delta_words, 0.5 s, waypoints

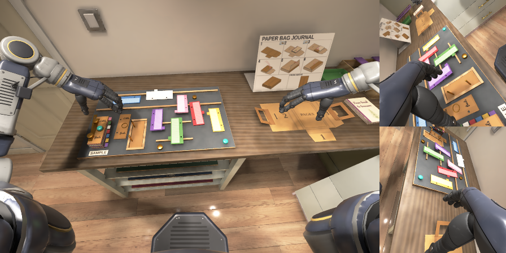R 384 405 348, 0 100 0, -94 0 34, 96, tips 15 -12 123, 21 106 124, 4 106 125, -13 107 122, -28 104 102. L -315 413 367, 0 100 0, -100 0 -9, 96, tips 15 12 123, 21 -106 124, 4 -106 125, -13 -107 122, -28 -104 102. Base. Head 0 54. Camera 1479, 0 81 59, 100 0 0

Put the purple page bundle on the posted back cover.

R left 1 tipaway 0 L left 2 down 1 tipaway 0 B592598529
